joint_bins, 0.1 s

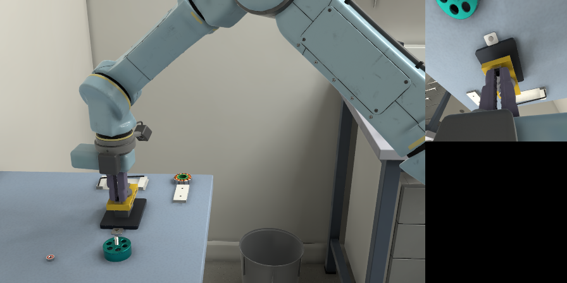R joints 40 48 18 85 -32 57 -114, 575 -284 63, 1 0 -100, 99 -13 1, 5. Torso joints 534. Base. Camera 360 487 502, 6 -92 -40, -100 -6 -1

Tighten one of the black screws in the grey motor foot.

121 127 118 128 139 126 165 0 128 128 128 128
